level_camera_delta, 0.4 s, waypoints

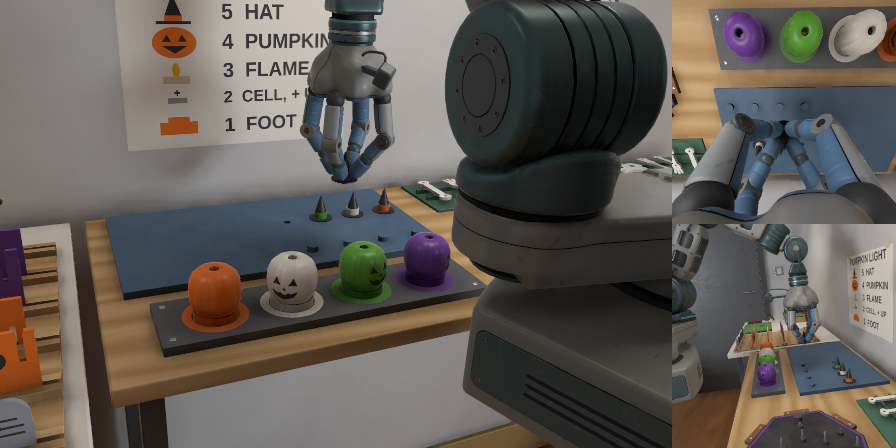R 22 249 809, -1 100 0, -92 -1 38, 13, tips 0 -16 156, 16 0 157, 0 16 156, -17 0 157. Camera 377, 2 38 92, 100 -4 0

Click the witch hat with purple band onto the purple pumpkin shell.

R576500433499500499487t500503499i494500497m500496498r506500497
